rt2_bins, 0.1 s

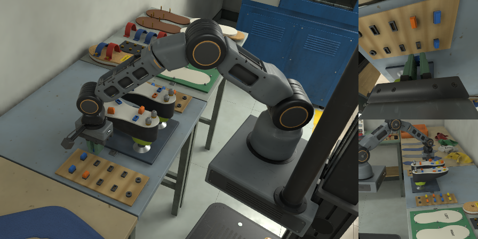R 502 322 84, -1 0 -100, 98 20 -1, 11. Base. Camera -41 811 830, 36 -67 -65, -83 -55 10

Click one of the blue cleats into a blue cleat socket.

0 126 122 148 128 128 128 255 128 128 128
